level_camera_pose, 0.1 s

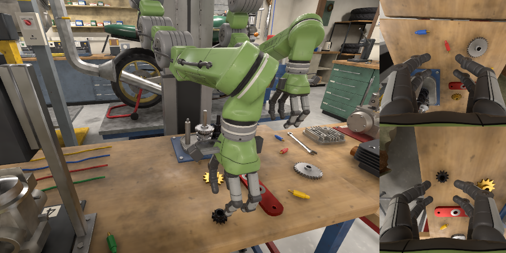R 85 304 294, 0 100 0, -29 0 96, 44, tips 18 -30 146, 18 30 147, -18 30 147, -18 -30 147. L 311 244 564, 0 100 0, 24 0 -97, 47, tips 18 32 147, 18 -32 147, -18 -32 147, -18 32 147. Base. Camera 363, 0 43 90, 100 0 0
R521576323500600500471500596044t500500500i500500500m500500500r500500500 L578561391500600500524500403047t500500500i500500500m500500500r500500500 B500500500

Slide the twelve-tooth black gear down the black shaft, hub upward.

R521579323500600500471500596044 Li500499500m500499500r500501500
